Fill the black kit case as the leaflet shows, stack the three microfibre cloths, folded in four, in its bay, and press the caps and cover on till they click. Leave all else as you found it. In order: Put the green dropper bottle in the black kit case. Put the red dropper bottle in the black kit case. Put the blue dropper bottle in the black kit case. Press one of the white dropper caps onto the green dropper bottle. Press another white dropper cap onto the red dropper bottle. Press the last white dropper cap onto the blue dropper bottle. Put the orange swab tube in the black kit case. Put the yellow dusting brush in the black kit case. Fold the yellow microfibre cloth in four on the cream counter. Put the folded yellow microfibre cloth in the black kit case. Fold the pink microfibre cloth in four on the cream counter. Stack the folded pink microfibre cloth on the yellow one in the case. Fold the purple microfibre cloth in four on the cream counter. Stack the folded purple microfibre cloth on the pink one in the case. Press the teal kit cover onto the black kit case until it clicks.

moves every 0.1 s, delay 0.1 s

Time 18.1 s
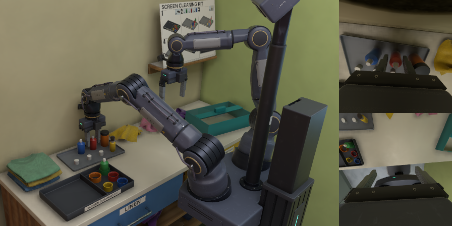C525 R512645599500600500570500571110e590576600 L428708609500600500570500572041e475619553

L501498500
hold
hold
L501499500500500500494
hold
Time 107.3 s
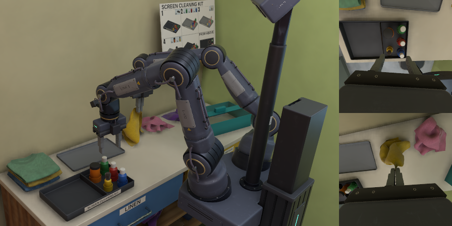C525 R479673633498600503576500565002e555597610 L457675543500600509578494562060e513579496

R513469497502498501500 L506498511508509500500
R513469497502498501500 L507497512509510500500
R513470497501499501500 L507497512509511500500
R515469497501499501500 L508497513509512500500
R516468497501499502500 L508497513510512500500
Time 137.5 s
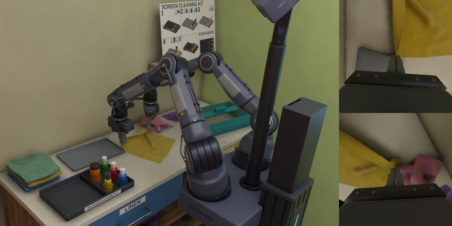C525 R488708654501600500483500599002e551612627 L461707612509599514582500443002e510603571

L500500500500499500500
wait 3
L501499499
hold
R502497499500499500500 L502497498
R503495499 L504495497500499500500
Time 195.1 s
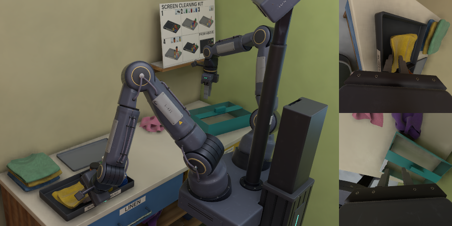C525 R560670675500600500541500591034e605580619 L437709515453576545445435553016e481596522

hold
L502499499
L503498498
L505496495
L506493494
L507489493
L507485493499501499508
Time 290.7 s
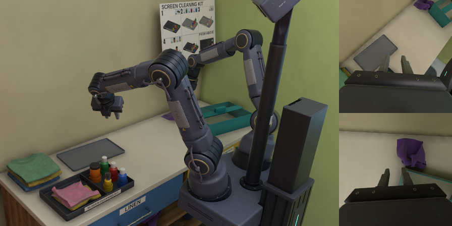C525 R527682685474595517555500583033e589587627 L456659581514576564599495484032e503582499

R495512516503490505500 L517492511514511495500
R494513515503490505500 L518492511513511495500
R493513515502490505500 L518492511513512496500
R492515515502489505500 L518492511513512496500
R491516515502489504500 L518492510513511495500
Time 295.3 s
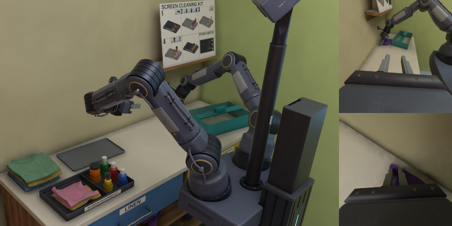C525 R509714706451587506512500599009e584619656 L476650594558531576579500439032e488590502

hold
R501502499500499500495
hold
hold
hold
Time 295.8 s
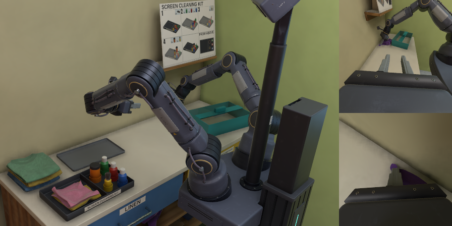C525 R509714705451587506511500599000e584619656 L476650594558531576579500439032e488590502

hold
R502501499
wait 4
R501502499499500499500
R499503495499499495500
R497503490499498490500
R495503482498496487500
R493503476498494485500
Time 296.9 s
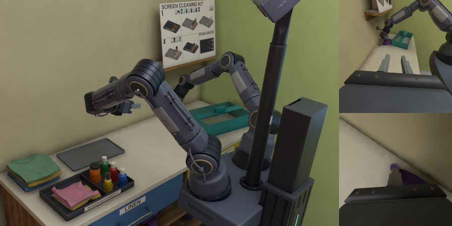C525 R508714703459591504509499600000e577618653 L476650594558531575579500439032e488590502

R492503471499491486500
R490503465500489487500
R490503462500488489500
R489503459500487491500
R491503462500489493500
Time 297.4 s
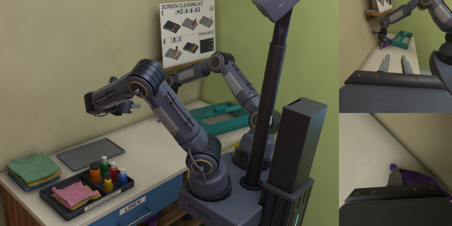C525 R503715687480598499491499600000e566615644 L476650594558531575579500439032e488590502

R492503465500490494500
R494502473500493497500
R497502482499496499500
R499502490
hold
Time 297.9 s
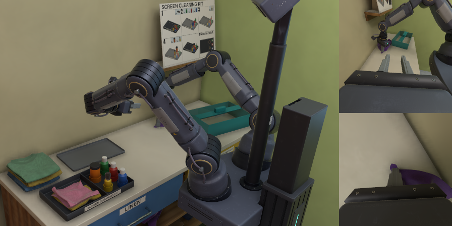C525 R500715674486599497479500598000e562613639 L476650594558531575579500439032e488590502

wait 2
R502502499500500500500
R501502497500499500500
R499502492
R497502485500497499500
R494502478500493499500
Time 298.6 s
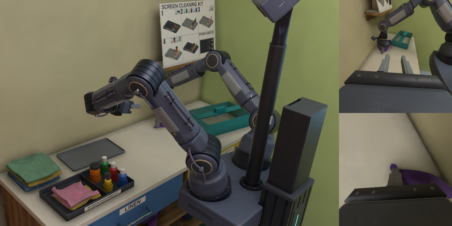C525 R499715672486599498477499597000e561612638 L476650594558531576579500439032e488590502

R492502473500491498500
R492502470500490498500
R492502472500491497500e488499487
R494502478500493497500e488500488
R496501485500496498500
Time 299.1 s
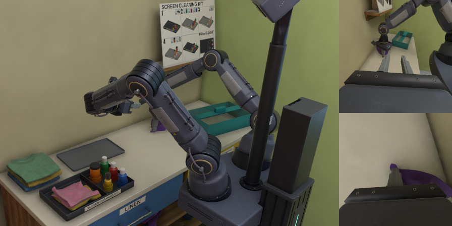C525 R495715660491600497463499593000e557610632 L476650594558531576579500439032e488590502

R499499492
R501495497500497500534
R501490499500494499500
R501486499501490498500
R501485500501487498500
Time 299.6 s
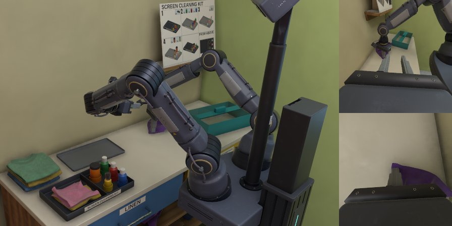C525 R494712657493600497455500589000e557609631 L476650594558531576579500439032e488590502

R502485501501484498500
R502487501502482497500
R502491500503481497500
R502494500503482498500
R502497501501485498500
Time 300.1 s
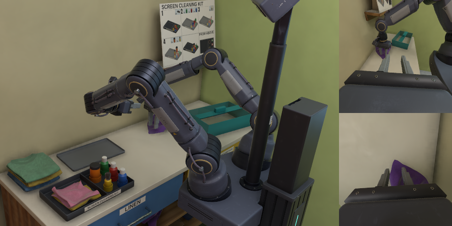C525 R494706657499600499430500572034e558608630 L476650594558531576579500439032e488590502

R502499501500489499500
R502500501500493500500
R502500500
hold
hold
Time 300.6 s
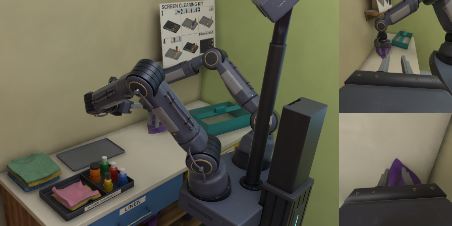C525 R495706657500600500420500561034e558608631 L476650594558531576579500439032e488590502

hold
hold
R502500501
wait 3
R500503500500498500497
R498508501500496500500
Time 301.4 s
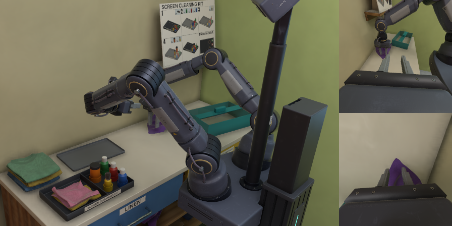C525 R495706658500600500420500561034e558609631 L476650594558531576579500439032e488590502

R498513502500495500500
R498516502500496501500
R499514501500498501500
R500512500
R500508500
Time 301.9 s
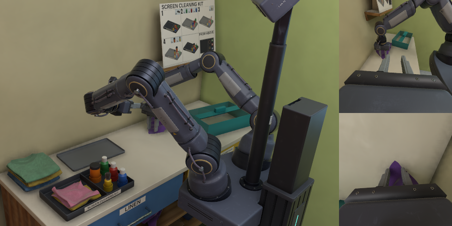C525 R494713658500600500417500555031e555613633 L476650594558531576579500439032e488590502

R501506500
hold
R502503499
R502503499500500500494
hold
hold
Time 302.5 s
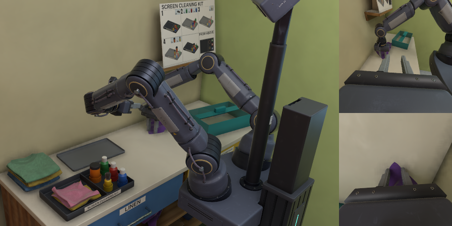C525 R493715658499600500417499555031e555614633 L476650594558531576579500439032e488590502

hold
hold
hold
R501503500500500500493
hold
R502503499500500500494
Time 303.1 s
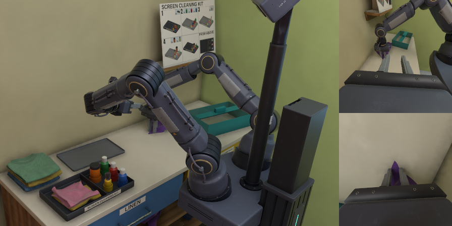C525 R493715659500600500417500555019e555614633 L476650594558531576579500439032e488590502

hold
R502502499500500500493
R502502499500500500493
R502502500500500500495
hold
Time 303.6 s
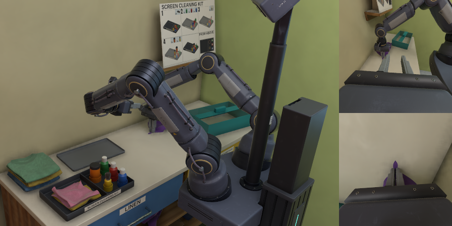C525 R493715658499600500417499555000e555614633 L476650594558531576579500439032e488590502

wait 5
R502501500
R502500500
hold
hold
R501500499500500500514
R501501500
hold
hold
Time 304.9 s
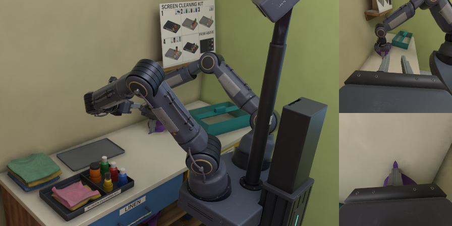C525 R493715659499600500417499555011e555614633 L476650594558531576579500439032e488590502

hold
hold
R502501499500500500514
hold
hold
hold
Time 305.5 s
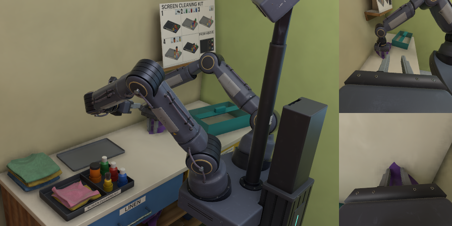C525 R493715658499600500417499555027e555614633 L476650594558531576579500439032e488590502

R501500500500500500521
R501498500
R502495500
R504490502
R504489504
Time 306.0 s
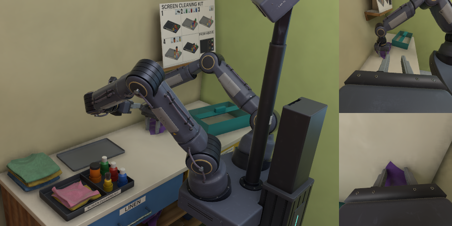C525 R494713659500600500417500555048e556613633 L476650594558531576579500439032e488590502

R505490506
R504494505
R504498504
hold
hold
